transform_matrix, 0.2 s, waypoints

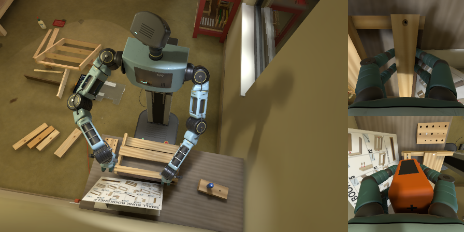R 547 -161 292, 1 -5 -100, -100 0 -1, 35, tips 19 -21 128, 19 30 130, -19 -2 121, -19 -12 127. L 544 162 79, -2 -2 -100, 100 -1 -2, 30, tips 19 22 130, 19 -25 130, -19 -24 130, -19 22 130. Base. Camera 715 126 1441, -41 1 -91, -15 99 8
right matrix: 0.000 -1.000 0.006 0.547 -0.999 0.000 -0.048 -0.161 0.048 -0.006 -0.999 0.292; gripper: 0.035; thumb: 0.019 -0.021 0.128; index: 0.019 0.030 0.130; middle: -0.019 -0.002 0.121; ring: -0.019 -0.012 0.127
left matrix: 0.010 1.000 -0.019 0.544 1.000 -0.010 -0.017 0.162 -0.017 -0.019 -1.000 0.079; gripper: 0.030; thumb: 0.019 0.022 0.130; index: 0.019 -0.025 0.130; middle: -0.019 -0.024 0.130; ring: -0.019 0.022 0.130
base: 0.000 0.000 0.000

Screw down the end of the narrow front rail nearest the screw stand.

right matrix: 0.000 -1.000 0.006 0.547 -0.999 0.000 -0.049 -0.161 0.049 -0.006 -0.999 0.288; gripper: 0.019; thumb: 0.018 0.016 0.106; index: 0.019 -0.030 0.084; middle: -0.019 -0.026 0.099; ring: -0.019 0.029 0.089
left matrix: 0.009 1.000 -0.020 0.544 1.000 -0.010 -0.025 0.162 -0.025 -0.020 -0.999 0.079; gripper: 0.016; thumb: 0.019 -0.017 0.108; index: 0.018 0.031 0.078; middle: -0.020 0.030 0.077; ring: -0.020 -0.031 0.083
